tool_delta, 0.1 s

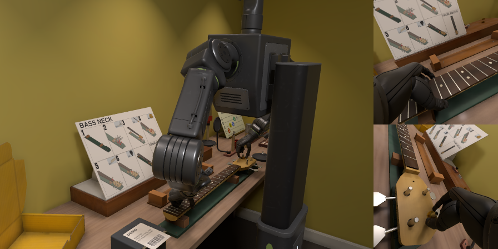R 303 517 1437, -2 100 0, -99 -2 -15, 13, tips 15 20 104, 13 54 106, 5 36 62, -8 34 56, -18 33 50. L 5 520 941, 24 90 37, 84 0 -55, 34, tips 13 -8 105, 13 -71 106, 5 -38 53, -8 -36 47, -18 -35 43. Base. Camera 525, 1 24 97, 100 -3 0

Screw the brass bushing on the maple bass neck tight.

R501497501501501498499t498498500i500494500m500500499l500500500 L500500499500500500485t501485499i500514499m500500500r500500500l500500500 B500500500
